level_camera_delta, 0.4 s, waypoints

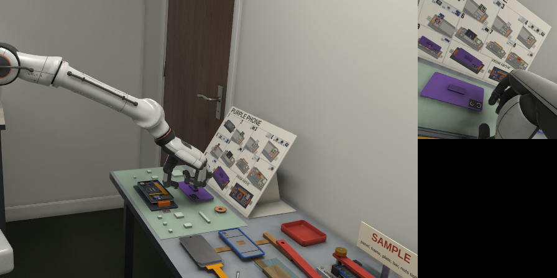R -31 562 1333, -2 100 7, 99 0 16, 28, tips 23 32 155, 23 101 156, 9 62 105, -14 57 94, -30 55 85. Base. Camera 1395, 2 28 96, 100 -8 0

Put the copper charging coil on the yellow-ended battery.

R592523449496556499501t500499500i500500500m501499500r500500500l501500499 B500500500
